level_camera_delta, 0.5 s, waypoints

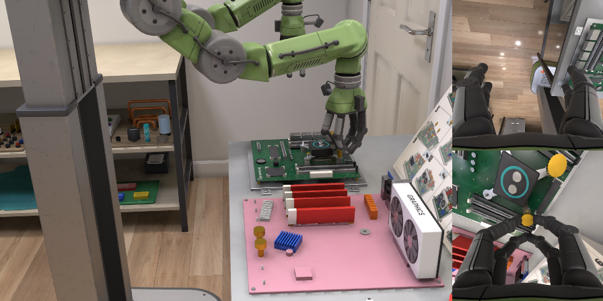R 261 523 1173, 0 100 -3, 88 1 47, 15, tips 18 -15 146, 18 16 146, -18 3 146, -18 -6 146. L 174 420 1534, 0 100 0, 6 0 -100, 126, tips 18 74 147, 18 -74 147, -18 -74 147, -18 74 147. Base. Camera 588, -2 41 91, 100 4 0

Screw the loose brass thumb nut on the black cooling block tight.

R492500498501553499485t500529483i500459473m500459467r500540468 L500500500500500500500 B500500500
